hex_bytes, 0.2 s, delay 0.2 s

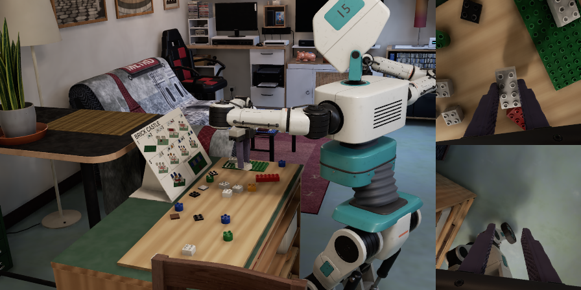R 620 608 2039, 0 100 0, 100 0 1, 44. L 76 730 1832, 0 100 -1, 63 0 78, 30. Base. Camera 803, -1 33 94, 100 4 0

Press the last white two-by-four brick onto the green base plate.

800800800800800800A8E824A5B83A806802697D64800800800
